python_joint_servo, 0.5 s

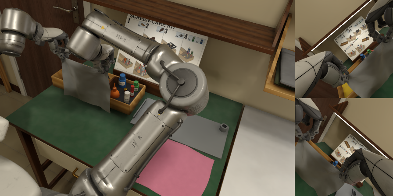R joints 122 54 -83 102 -98 76 -109, 585 -21 275, 19 -1 -98, 98 11 19, 0, tips 18 47 132, 25 62 134, 7 60 134, -11 46 60. L joints 83 66 -43 129 70 -92 66, 594 169 275, 20 -1 -98, -96 20 -20, 0, tips 18 -46 133, 26 -60 135, 6 -58 134, -11 -46 60. Torso joints 501. Base. Camera -63 -428 800, 72 24 -65, 39 -92 9
right.servo_j([2.133, 0.936, -1.446, 1.773, -1.712, 1.330, -1.903])
right.gripper.move(0.000)
right.move_thumb(0.018, 0.047, 0.132)
right.move_index(0.025, 0.062, 0.134)
right.move_middle(0.007, 0.060, 0.134)
right.move_ring(-0.011, 0.046, 0.060)
left.servo_j([1.447, 1.158, -0.746, 2.258, 1.222, -1.607, 1.155])
left.gripper.move(0.000)
left.move_thumb(0.018, -0.046, 0.133)
left.move_index(0.026, -0.060, 0.135)
left.move_middle(0.006, -0.058, 0.134)
left.move_ring(-0.011, -0.046, 0.060)
torso.move(0.501)
base.move(0.000, 0.000, 0.000)

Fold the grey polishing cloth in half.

right.servo_j([2.175, 0.729, -1.438, 1.606, -1.743, 1.349, -1.868])
right.move_thumb(0.018, 0.055, 0.129)
right.move_index(0.024, 0.057, 0.133)
right.move_middle(0.007, 0.056, 0.132)
right.move_ring(-0.011, 0.047, 0.061)
left.servo_j([1.329, 1.328, -0.633, 2.218, 1.277, -1.507, 0.984])
left.move_thumb(0.019, -0.056, 0.130)
left.move_index(0.024, -0.053, 0.133)
left.move_middle(0.006, -0.055, 0.132)
left.move_ring(-0.011, -0.047, 0.061)
torso.move(0.500)
